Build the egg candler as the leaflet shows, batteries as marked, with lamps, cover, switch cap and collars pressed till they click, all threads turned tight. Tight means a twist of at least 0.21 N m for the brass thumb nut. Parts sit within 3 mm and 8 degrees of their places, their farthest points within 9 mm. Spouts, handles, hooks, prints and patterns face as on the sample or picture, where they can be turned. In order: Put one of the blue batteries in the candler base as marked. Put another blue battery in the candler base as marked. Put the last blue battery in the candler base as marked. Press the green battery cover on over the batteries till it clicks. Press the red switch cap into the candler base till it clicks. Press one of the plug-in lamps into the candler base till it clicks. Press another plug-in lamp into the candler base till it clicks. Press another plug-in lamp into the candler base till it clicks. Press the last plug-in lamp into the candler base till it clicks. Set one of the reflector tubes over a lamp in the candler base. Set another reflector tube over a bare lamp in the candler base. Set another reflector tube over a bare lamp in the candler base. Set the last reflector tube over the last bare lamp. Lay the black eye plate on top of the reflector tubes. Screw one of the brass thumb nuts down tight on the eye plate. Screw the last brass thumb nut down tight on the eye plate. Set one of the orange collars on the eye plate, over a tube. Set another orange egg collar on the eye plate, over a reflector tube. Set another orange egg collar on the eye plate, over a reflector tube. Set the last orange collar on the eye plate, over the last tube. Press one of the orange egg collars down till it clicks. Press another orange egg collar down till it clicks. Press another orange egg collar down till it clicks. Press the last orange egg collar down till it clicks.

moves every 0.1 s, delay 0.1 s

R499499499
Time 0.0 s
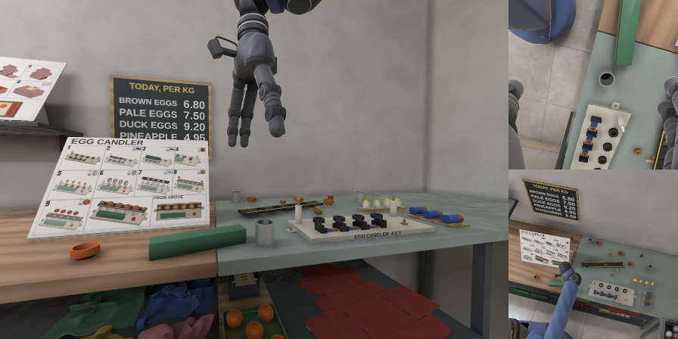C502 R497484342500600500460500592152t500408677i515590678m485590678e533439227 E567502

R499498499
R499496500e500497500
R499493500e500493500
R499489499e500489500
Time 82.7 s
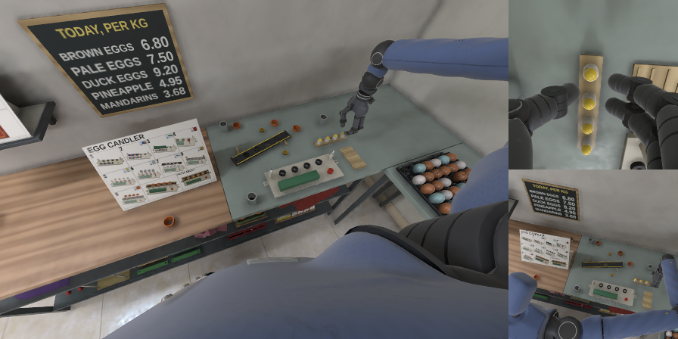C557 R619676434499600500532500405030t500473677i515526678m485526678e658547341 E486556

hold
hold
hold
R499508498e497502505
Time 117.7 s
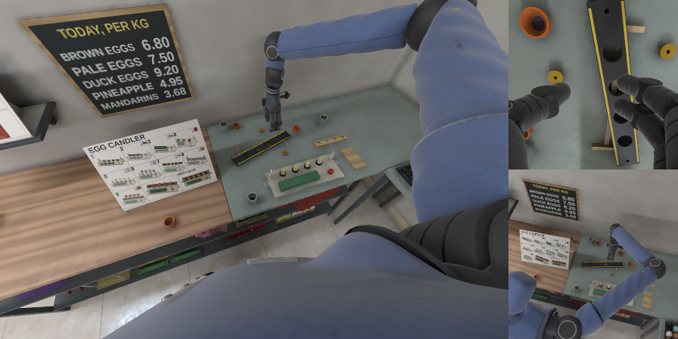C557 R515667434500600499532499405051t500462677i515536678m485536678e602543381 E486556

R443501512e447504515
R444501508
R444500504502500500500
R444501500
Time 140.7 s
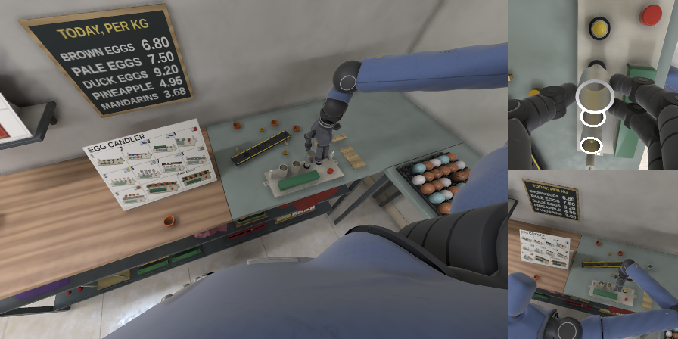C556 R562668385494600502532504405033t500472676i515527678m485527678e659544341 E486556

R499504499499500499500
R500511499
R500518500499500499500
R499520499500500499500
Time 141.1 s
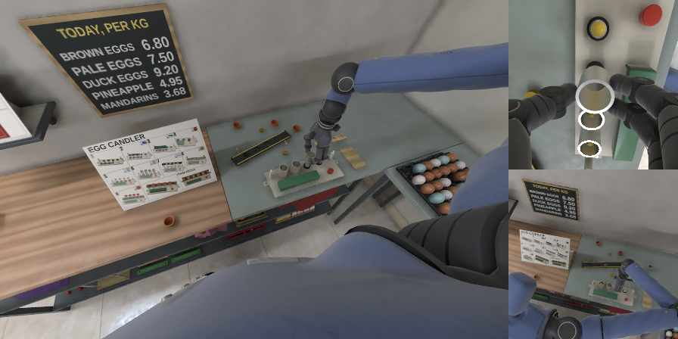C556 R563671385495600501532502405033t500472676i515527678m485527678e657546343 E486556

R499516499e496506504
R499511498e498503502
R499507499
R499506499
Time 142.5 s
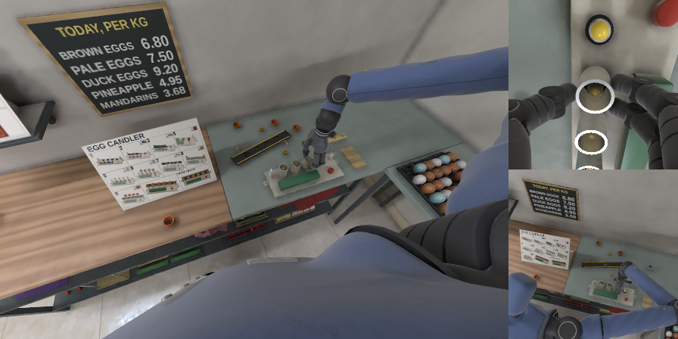C556 R563679385496600501532502405037t500470676i515529678m485529678e656547345 E486556

R502477506t500494500i500506500m500506500
R508472519
R514473534e501488498
R519481544500500499500t500498500i500502499m500503500e497488503
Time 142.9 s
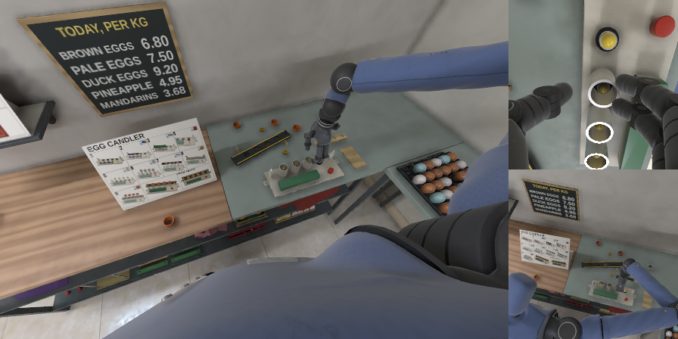C556 R566670393496600501532502405048t500464676i515535678m485534678e657544343 E486556

R520488550t500498500m500502500
R521495551500500499500i500501500
R522499551500500498500
R522501551
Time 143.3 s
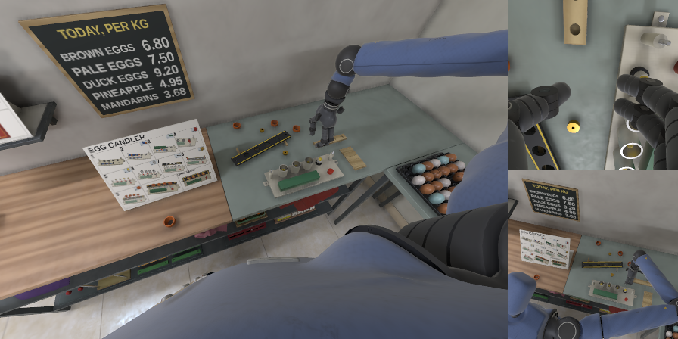C556 R576668415497600500533501405051t500462676i515536678m485536678e653543347 E486556

R521502550
R521502550e482499517
R522502550502500498500
R522502552
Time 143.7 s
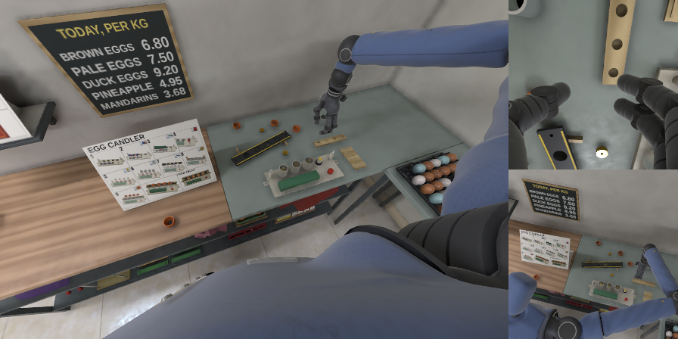C556 R585669437498600500533500405051t500462676i515536678m485536678e645542354 E486556

R521503551
R521505551
R520506546501500498500
R515507536
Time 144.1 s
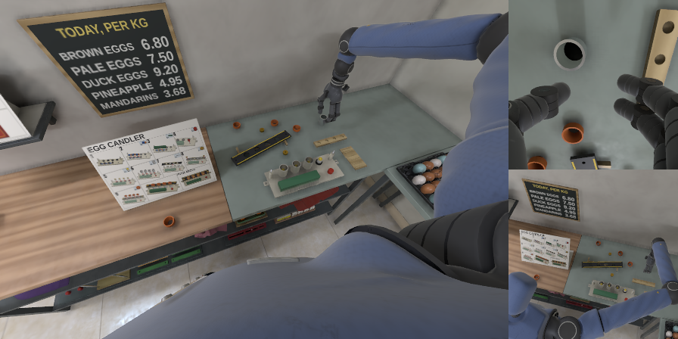C557 R595672458499600499533500405051t500462676i515536678m485536678e634544364 E486556

R509507524
R504505510
hold
hold
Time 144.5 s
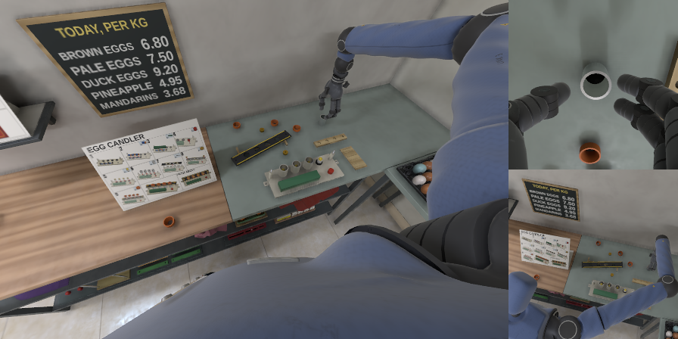C557 R597674464500600500533500406051t500462676i515536678m485536678e629546367 E486556

hold
R499498499
hold
hold
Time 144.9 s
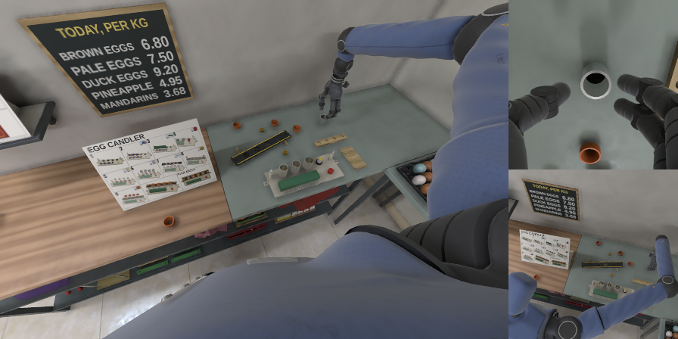C557 R597674465500600500533500406051t500462676i515536678m485536678e629546367 E486556

R499498499
hold
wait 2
R499507498e493505505
R499515497
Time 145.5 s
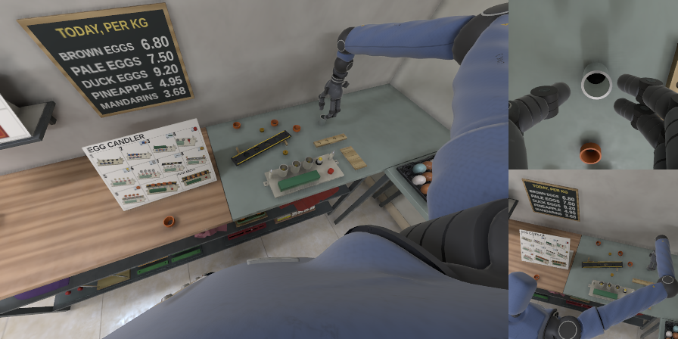C557 R597675465500600500533500406051t500462676i515536678m485536678e629546367 E486556

R499518498
R500516498t500504500i500496500m500496500
R500511498t500510500i500495500m500490500
R500504499i500495500m500495500
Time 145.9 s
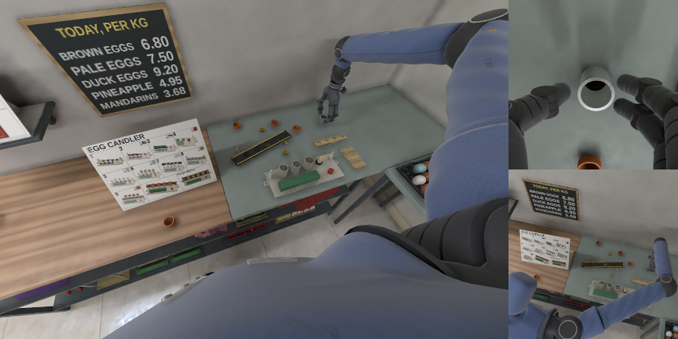C557 R597683464500600500533500406045t500466676i515534678m485533678e627550368 E486556

R499499499t500504500i500495500m500495500
Rt500502500i500495500m500496500
Rt500500501i500499500m500499500
Rt500504499i500499499m500498499
Rt500506498i500498499m500497499
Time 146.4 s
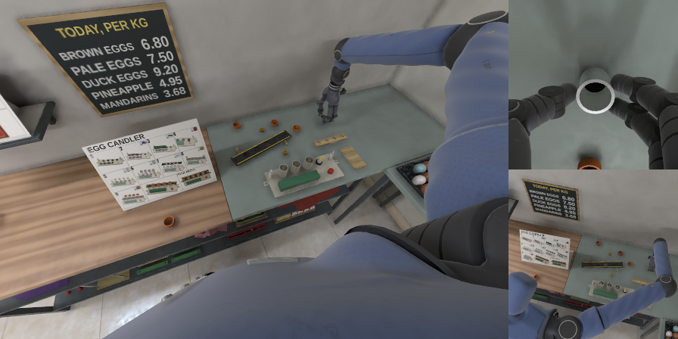C557 R597683464500600501533501406036t500471677i515529678m485529678e627550368 E486556

Rt500506498i500497499
Rt500506498i500496499m500496499
Rm500495499
R499498498t500506499i500495499m500494499
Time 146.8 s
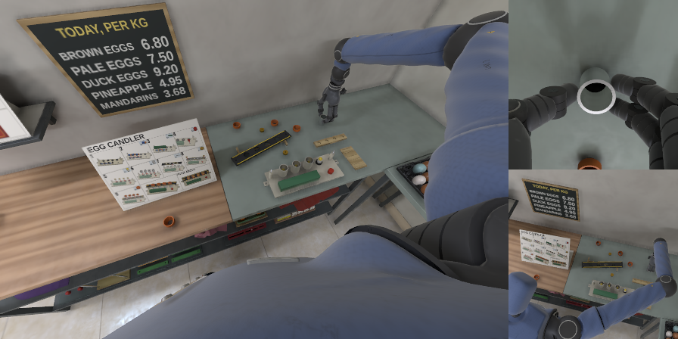C557 R597683464500600501533501406034t500472676i515529678m485529678e627550368 E486556

hold
R500497498
hold
R499498498
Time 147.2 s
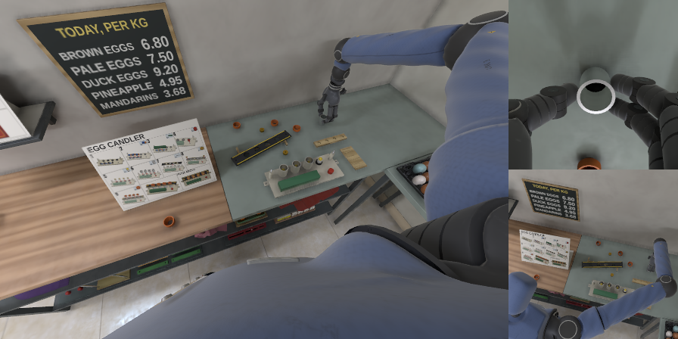C557 R597683464500600501533501406034t500472676i515528678m485528678e628550368 E486556

hold
R499495497
R498491495
R496487487
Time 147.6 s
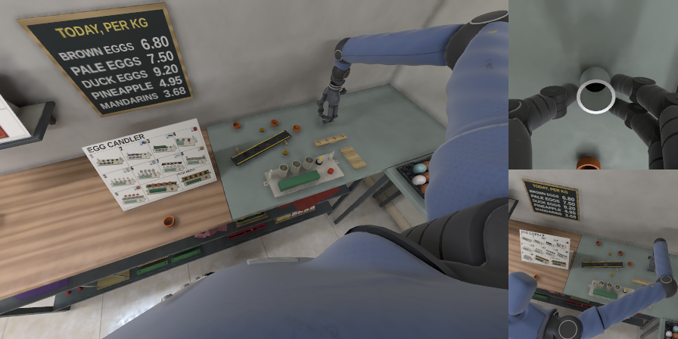C557 R597682463500600501533500405034t500472677i515528678m485528678e629549367 E486556

R493485475
R491483463
R488484454t500507497
R487484451t500508497i500495499m500494498e527491479
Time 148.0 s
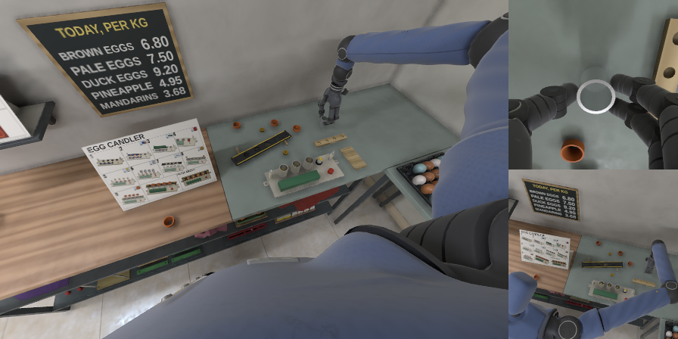C557 R594676450500600501533501406034t500472676i515528678m485528678e639545359 E486556

R487485449t500509497i500494499m500493498
R486485450
R487487449m500492498
R487487449i500493498
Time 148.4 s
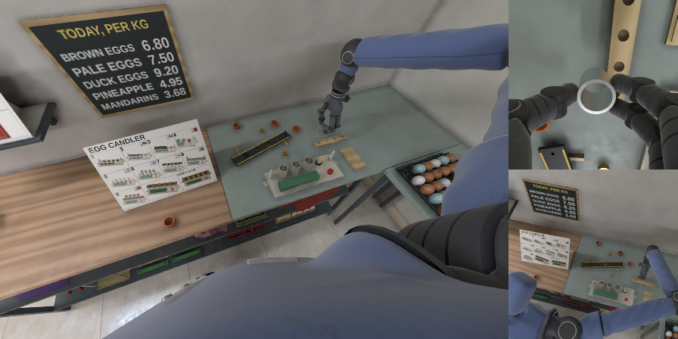C556 R588671429500600502533501405033t500473676i515528678m485528678e651543350 E486556

R487487449
R486488449e516497482
R486489449
R487491449
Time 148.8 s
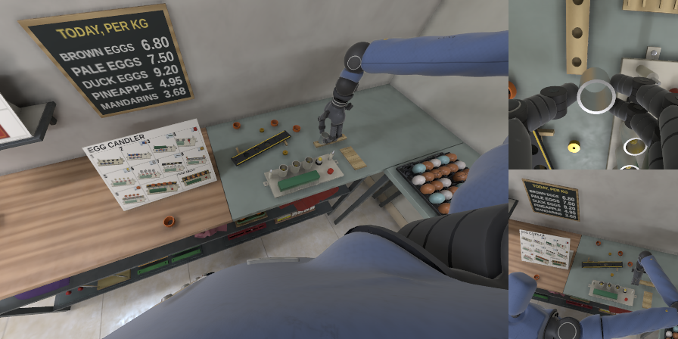C556 R583665409500600502533502405033t500473676i515528678m485528678e659541341 E486556

R487494451
R489499459
R492505472
R496507484
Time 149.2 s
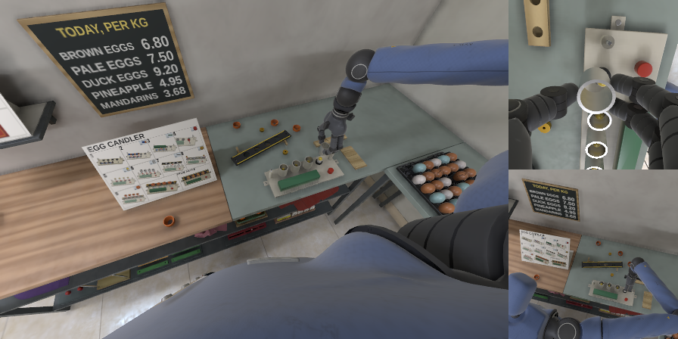C556 R579665392500600501533501405033t500473676i515528678m485528678e663543336 E486556

R498504493
Rt500506499i500496499m500495499
hold
hold
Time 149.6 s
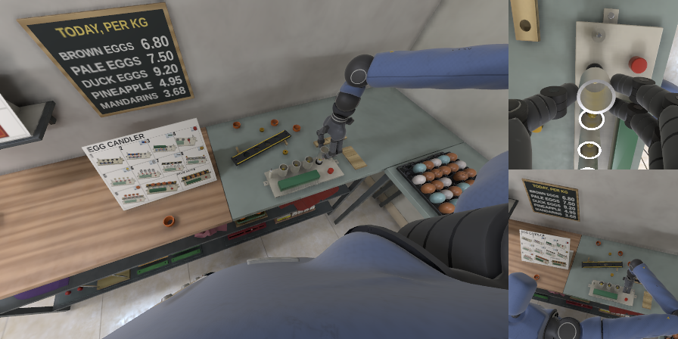C556 R578667391500600500533500405033t500472676i515528678m485528678e663544336 E486556

R499504499499501500500e499499502
R498511499498501500500
R498518500498500500500
R499520499
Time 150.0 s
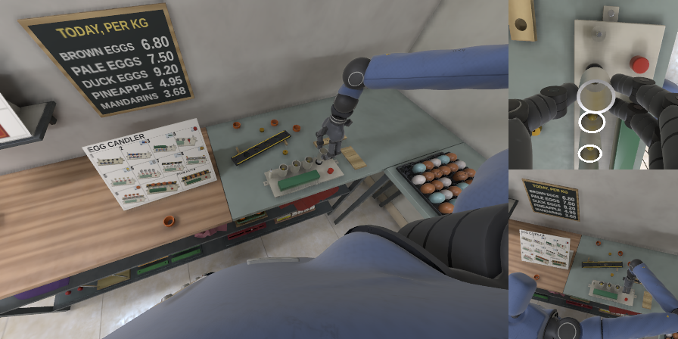C556 R578672391500600498532498405033t500472677i515528678m485528678e661544338 E486556

R500516498
R500510498t500508498m500494498
R499508498t500506498
R499507499
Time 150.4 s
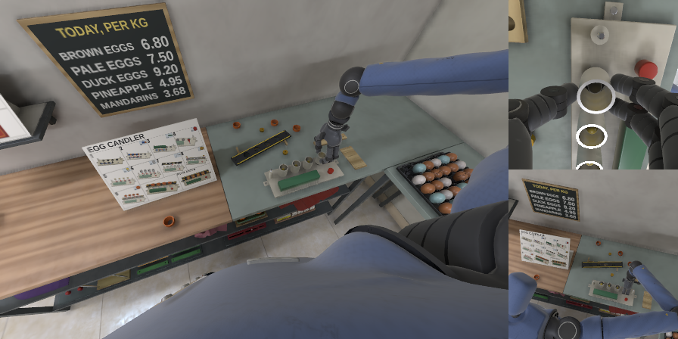C556 R578678391500600498532498405033t500473677i515528678m485528678e660547339 E486556

R499505499
R499502499m500495499
R499500499
hold
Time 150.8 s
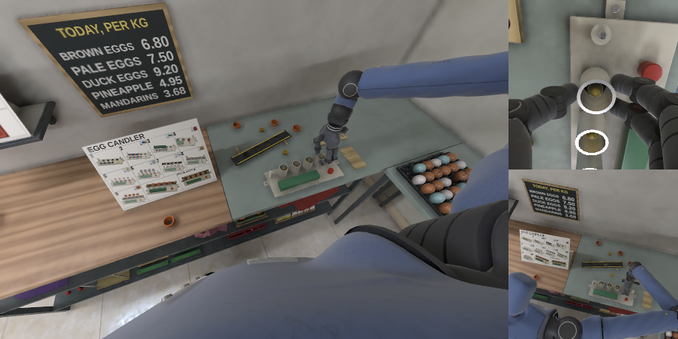C556 R578680391500600498532498405033t500473676i515528678m485528678e660547340 E486556

Rt500508498i500495499m500493498
Ri500494499
Rt500505499i500497500m500495499
Rt500501500i500499500m500498500
R500497499t500499500i500501500m500501500
Rt500498500i500502500m500502500
R499495499t500497500i500503500m500504500
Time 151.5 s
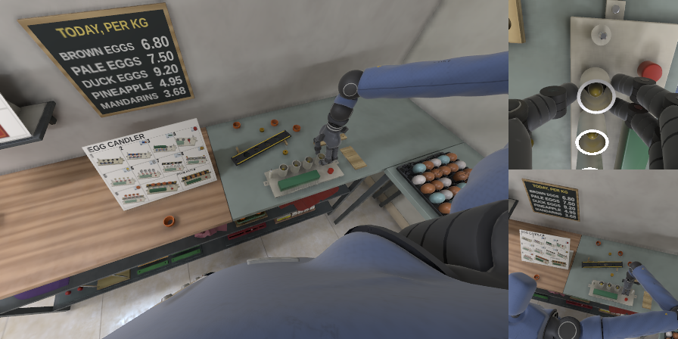C556 R578680391500600498532498405036t500471677i515530678m485529678e660547340 E486556

R496486499t500496500i500504500m500504500
R491477501500499500500t500493500i500505500m500505500e498491502
R477473507500498500500m500503500e486488515
R462476512500496500500m500502500e475489527
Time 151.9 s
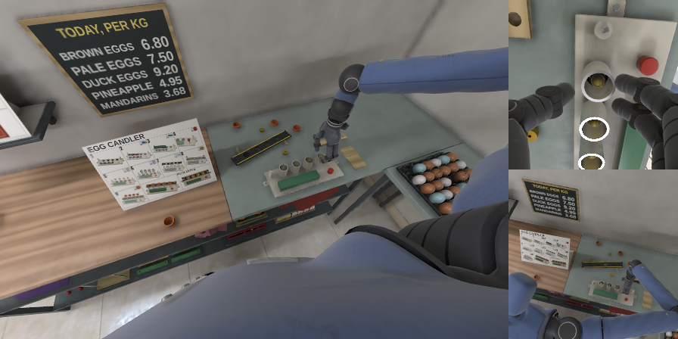C556 R574673392500600498533499406047t500465677i515535678m485535678e658544342 E486556

R450485517500495500500t500490500i500509500m500509500e467492535
R446493518501494500500t500490500i500510500m500510500e459495539
R446499518501494500500t500491500
R446503517501494500500
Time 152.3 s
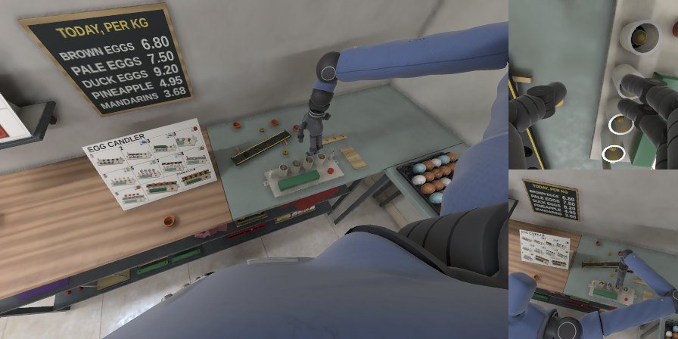C556 R552670400500600499541499409066t500455677i515544678m485543678e642542358 E486556

R446507516501495500500
R445507517501495500500
R446508518501494501500e450505530
R446510518501494501500
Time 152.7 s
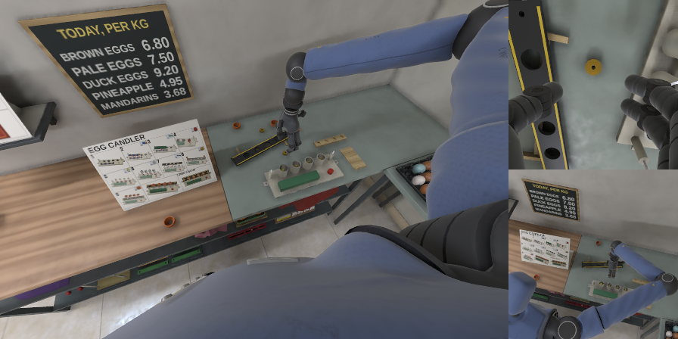C556 R530673408500600499548499413069t500454677i515545678m485545678e621543372 E486556

R449512517501495500500
R452515515501495500500
R465516511501496501500
R478515506501497501500
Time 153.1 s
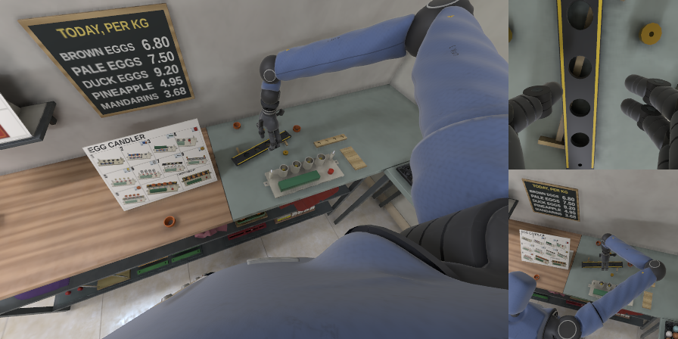C557 R511680414500600499555499416069t500454677i515545678m485545678e603548381 E486556

R491508502
R497502499
hold
hold
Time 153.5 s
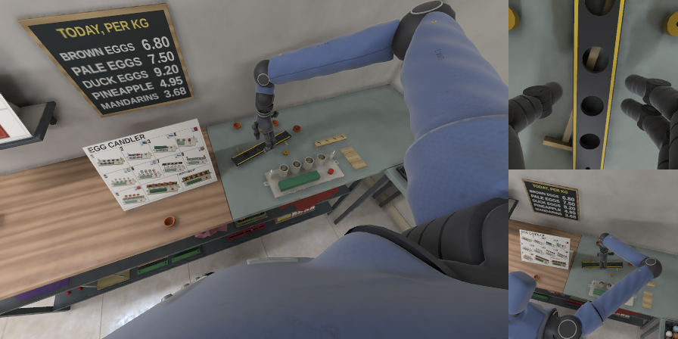C557 R508682415500600500555500417069t500454677i515545678m485545678e600549382 E486556

R499506499
R500513499e497507501
R500515499
R500512499t500504500i500496500m500496500
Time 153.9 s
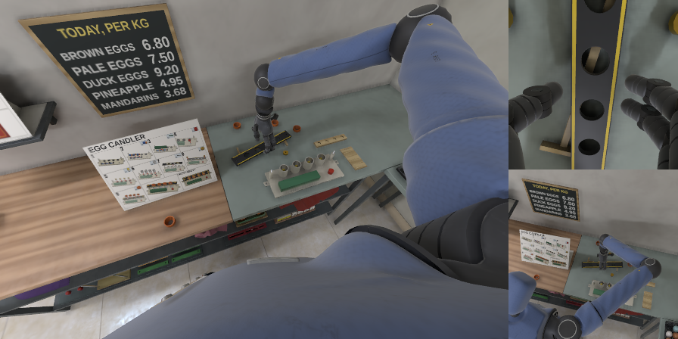C557 R508687415500600500556500417069t500454677i515545678m485545678e599551382 E486556

R500508499t500505500i500495500m500495500
R500503499t500505500i500495500m500495500
Rt500505500i500495500m500495500
Rt500505500i500495500m500495500
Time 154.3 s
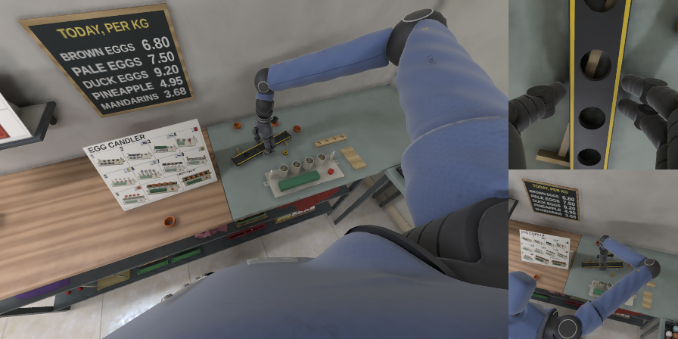C557 R509690415500600500555500417059t500459677i515540678m485540678e599553382 E486556

R499499499t500501500i500499500m500499500
Rt500506499i500495499m500495499
Rt500513497i500490498m500490498
Rt500520494i500484496m500484496
hold
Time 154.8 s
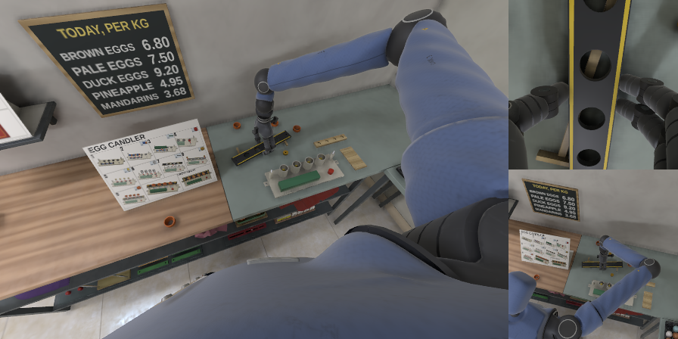C557 R508690415500600500555500417051t500463676i515536678m485536678e599553382 E486556

Rt500520495i500484497m500484497
R502494497
R506488494500501500500t500519495
R514481488500503500500t500518495i500485496
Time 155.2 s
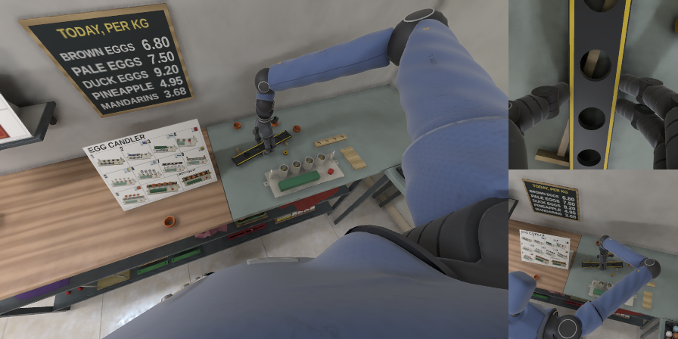C557 R510688414500600500555500416050t500463676i515536678m485536678e601552381 E486556

R525475480500504500500t500517496i500486497m500486497
R535472473500506500500t500515496i500487497m500487497
R540472470500506500500i500488497m500488497
R540474470500506500500t500514497i500489498e545486476
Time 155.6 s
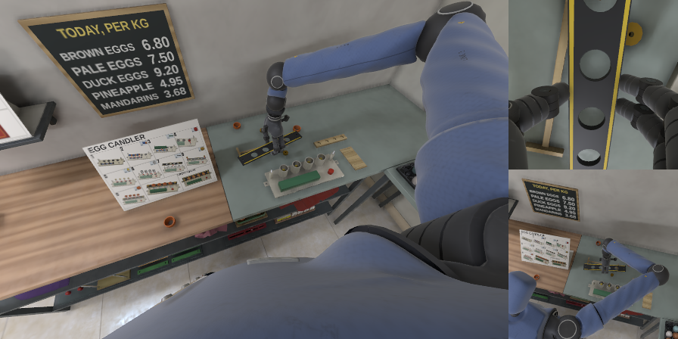C557 R523678404499600501548501413051t500463676i515536678m485536678e618547374 E486556

R541474470500507499500
R541476469499507499500
R541477468499507499500t500514497m500489498
R542482468499507500500
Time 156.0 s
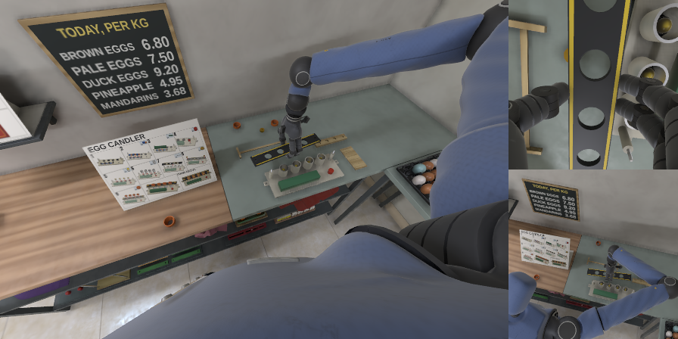C556 R541668392500600501539501408051t500463676i515536678m485536678e637542362 E486556

R540489470499506500500t500513497i500490498e540500466
R533498475499505499500e531500473
R519508485499503499500
R508511493
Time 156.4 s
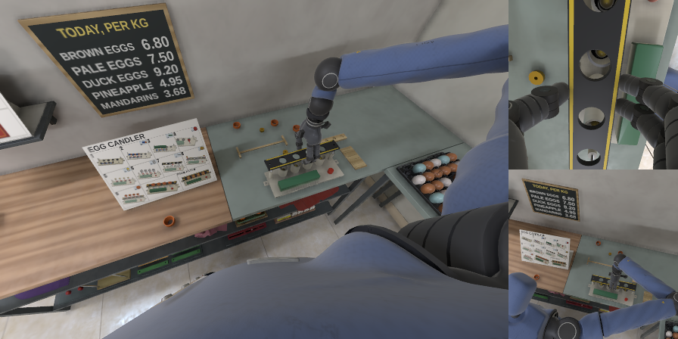C556 R554667383499600501533501405051t500463676i515536678m485536678e649542351 E486556

hold
R500499499
hold
hold
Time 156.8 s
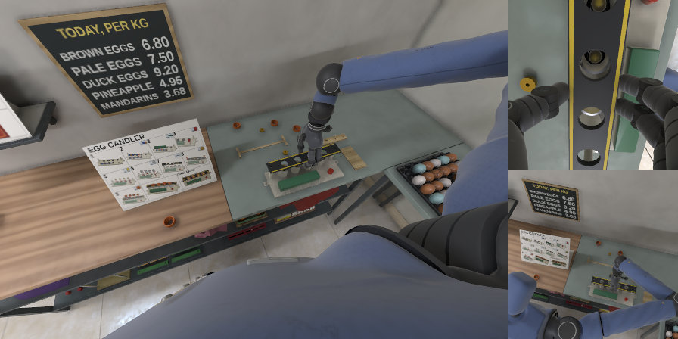C556 R555669382500600500533500405051t500463676i515536678m485536678e650543351 E486556

R499498499
hold
R498499500
hold
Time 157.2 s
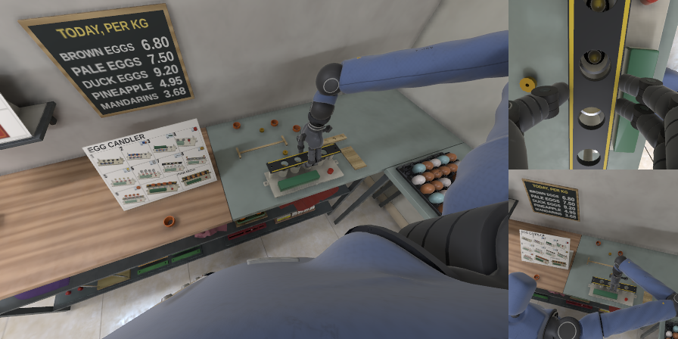C556 R555669382500600500533500405051t500463676i515536678m485536678e650543351 E486556

hold
hold
R500500498
R500502498
R500503498
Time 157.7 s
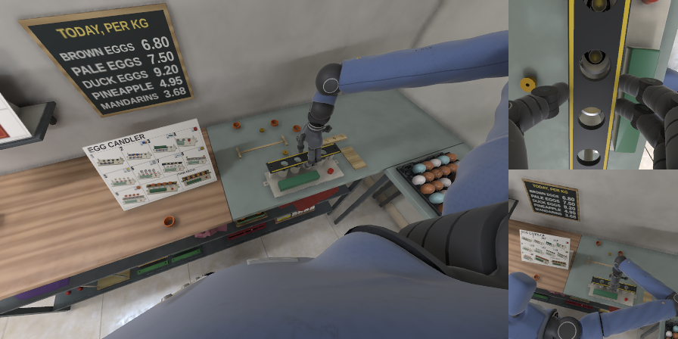C556 R555670382500600500533500405051t500463676i515536678m485536678e650544351 E486556

R499503499
R499503499
R499504499
R499505498
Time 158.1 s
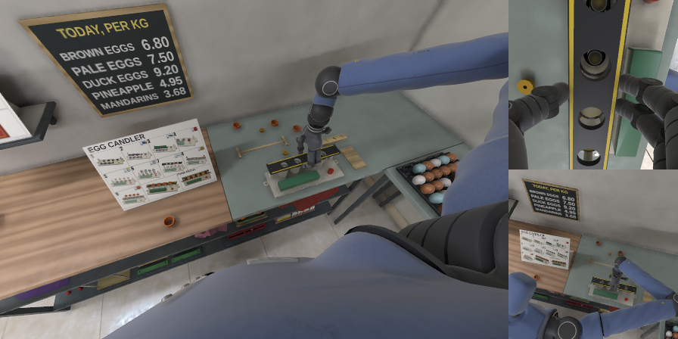C556 R555672382500600500533500405051t500463676i515536678m485536678e649545351 E486556

R499506498
R499506499
R499506499
R499505499
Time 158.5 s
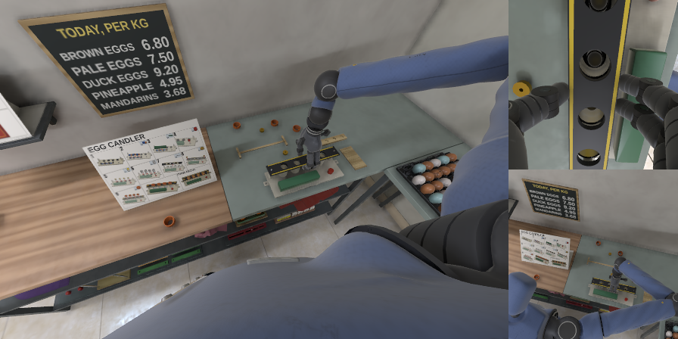C556 R555675382500600500533500405051t500463676i515536678m485536678e649546352 E486556

R500503499
R500501499
hold
hold
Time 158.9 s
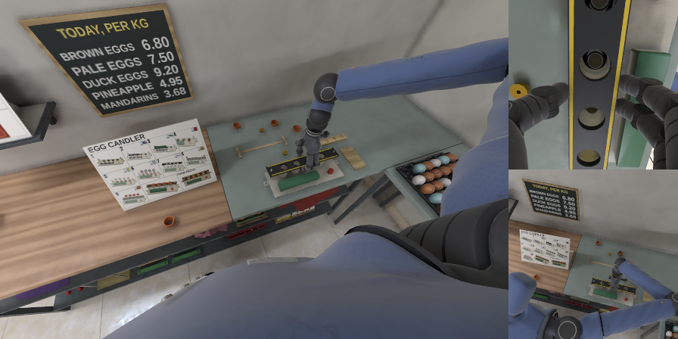C556 R555677382500600500533500405051t500463676i515536678m485536678e649547352 E486556

R499500499t500506499i500495499m500495499
R499499499t500499500i500499500m500499500
Rt500498500i500502500m500501500
Rt500498500i500503500m500503500
R500498499t500497500i500504500m500504500
R499495499t500493500i500507500m500508500
R498486500500497500500m500506500
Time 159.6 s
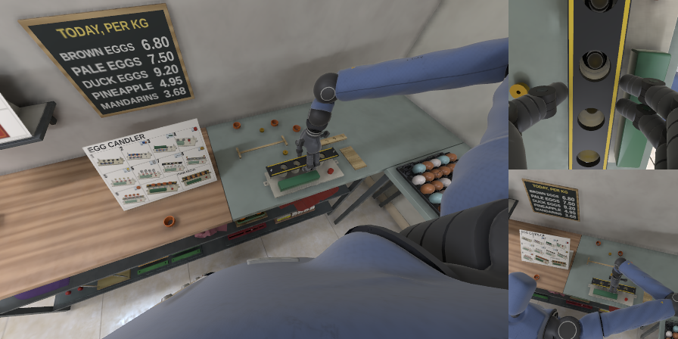C556 R555676382500600500533500405060t500458676i515541678m485540678e649547352 E486556

R496478503500490500500t500496500i500504500
R492477508500477500500e495485504
R488480514500464500500t500504500i500496500m500496500
R486487518500458500500t500512500i500488500m500488500
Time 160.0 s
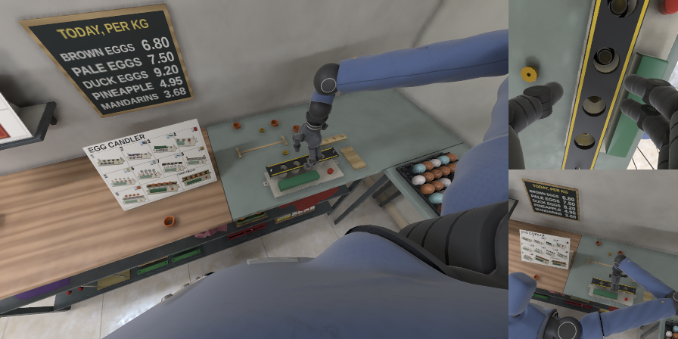C556 R552669386500600500560500420067t500455676i515544678m485544678e646542354 E486556

R486493518500457500500t500512500i500488500m500488500
R486497518500457500500t500512500i500488500m500488500e484493513
R487499517500456500500t500503499i500497499m500497499
R486501517500456500500t500509498i500493498m500493498
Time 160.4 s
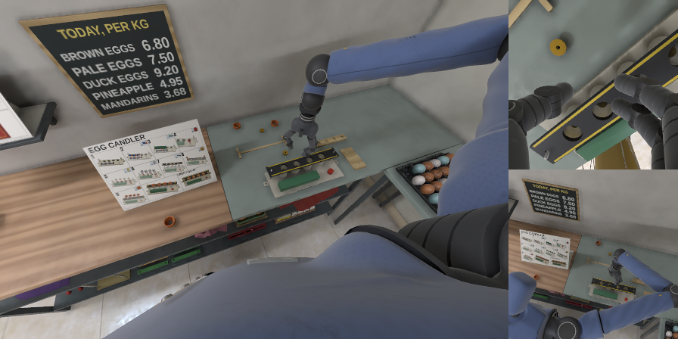C556 R547667393500600500593500464042t500467676i515531678m485532678e642540358 E486556

R486503517501456500500t500502500i500498500m500498500
R486506518501456500500t500508498i500493499m500493499e482498513
R487511517500457500500t500499501i500500501m500500501e482498513
R487519517500459500500t500505499i500497499m500497499e480504514
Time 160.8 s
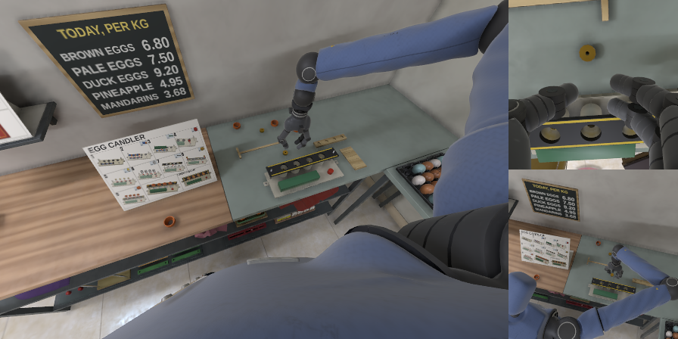C556 R541670402500600500594500535031t500473675i515526677m485526677e631538365 E486556

R488527515500463500500t500497502i500502501m500502501e480510514
R492529509501474501500e485513510
R496524503501488501500
R499513499501496500500
